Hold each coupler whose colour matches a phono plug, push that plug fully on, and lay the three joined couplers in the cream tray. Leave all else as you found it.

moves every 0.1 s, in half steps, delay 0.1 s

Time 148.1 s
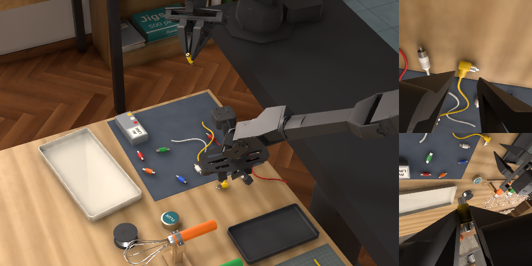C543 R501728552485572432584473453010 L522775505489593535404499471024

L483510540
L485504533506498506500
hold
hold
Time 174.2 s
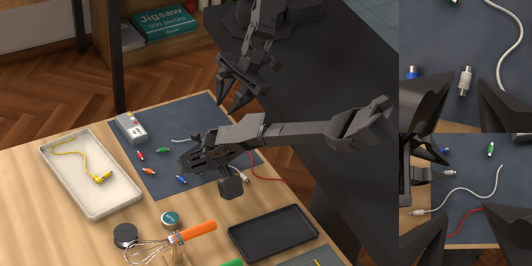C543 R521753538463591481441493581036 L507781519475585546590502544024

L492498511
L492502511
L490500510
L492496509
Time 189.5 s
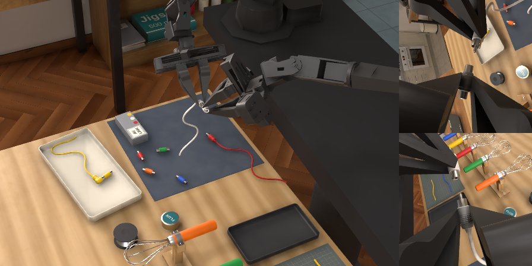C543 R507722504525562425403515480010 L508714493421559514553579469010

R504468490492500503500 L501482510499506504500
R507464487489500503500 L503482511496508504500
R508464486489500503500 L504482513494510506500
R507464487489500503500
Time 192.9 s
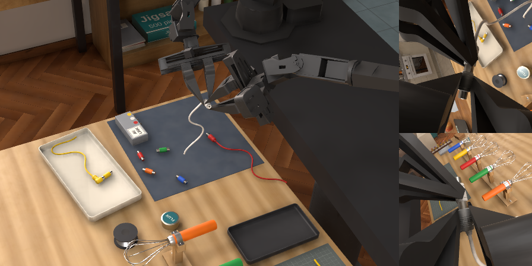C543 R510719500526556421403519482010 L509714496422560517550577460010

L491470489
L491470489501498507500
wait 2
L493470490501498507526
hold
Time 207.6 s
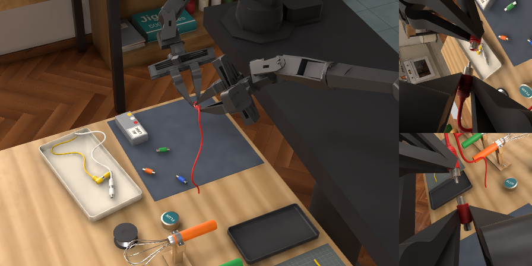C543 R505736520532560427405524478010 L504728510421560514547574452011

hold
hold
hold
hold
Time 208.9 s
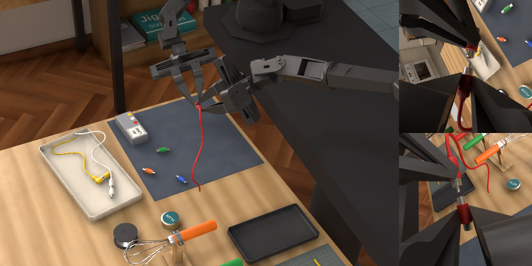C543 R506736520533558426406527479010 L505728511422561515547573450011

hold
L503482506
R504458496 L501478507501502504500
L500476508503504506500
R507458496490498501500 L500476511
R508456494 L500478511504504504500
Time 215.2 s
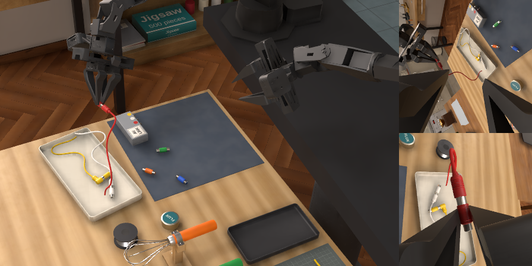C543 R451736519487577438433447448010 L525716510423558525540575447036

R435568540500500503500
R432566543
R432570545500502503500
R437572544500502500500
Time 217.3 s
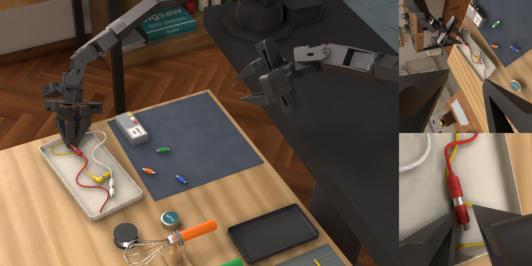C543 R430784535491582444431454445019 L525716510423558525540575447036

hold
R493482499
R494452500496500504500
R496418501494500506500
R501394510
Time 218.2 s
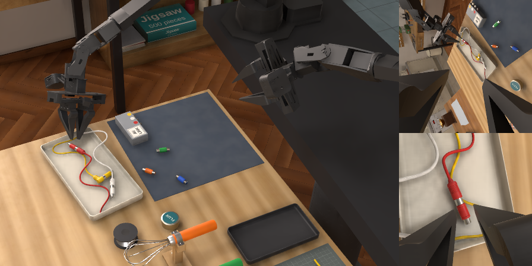C543 R432777538492583444430456444019 L525716510423558525540575447036

R523338545
R523340548
R523348545
R519368538
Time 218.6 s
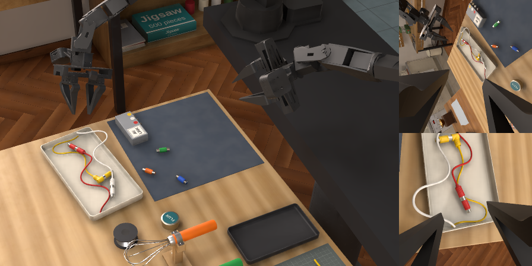C543 R437762545492583444430456444045 L525716510423558525540575447036

R514390528
R507414518494500509500
hold
hold
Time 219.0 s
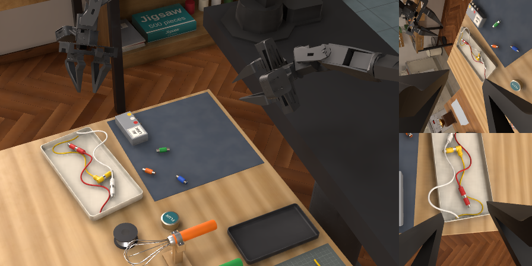C543 R440751550492583444430455444045 L525716510423558525540575447036

hold
hold
hold
hold
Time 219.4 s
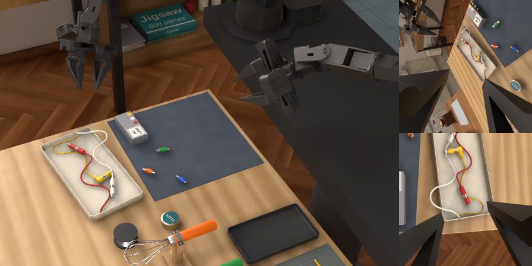C543 R441751550492583444430455444045 L525716510423558525540575447036

hold
hold
hold
hold
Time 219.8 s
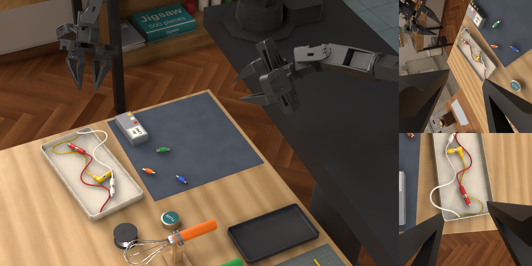C543 R441751551492583444430455444045 L525716510423558525540575447036

hold
hold
hold
hold
hold
hold
hold
hold
hold
hold
R494446500
done
